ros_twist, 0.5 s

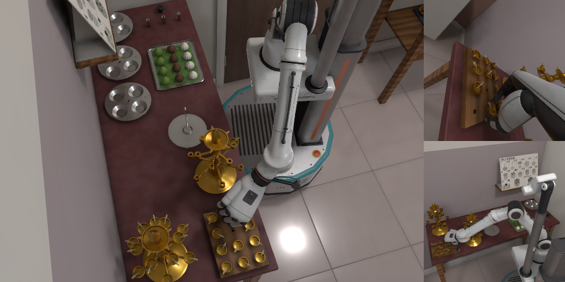R 327 652 40, 40 -16 -90, 47 88 5, 16, tips 20 39 177, 22 89 178, 9 62 97, -14 58 86, -30 57 77. Base. Camera 413 1077 1358, -3 -47 -88, -100 7 0

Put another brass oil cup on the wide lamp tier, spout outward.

twist: {linear: {x: 0.000, y: 0.000, z: 0.029}, angular: {x: 0.00, y: 0.00, z: 0.00}}
gripper: {position: 0.001}
thumb: {thumb_x: 0.000, thumb_y: 0.000, thumb_z: 0.000}
index: {index_x: 0.000, index_y: 0.000, index_z: 0.000}
middle: {middle_x: 0.000, middle_y: 0.000, middle_z: 0.000}
ring: {ring_x: 0.000, ring_y: 0.000, ring_z: 0.000}
little: {little_x: 0.000, little_y: 0.000, little_z: 0.000}
cmd_vel: {linear: {x: 0.000, y: 0.000}, angular: {z: 0.000}}
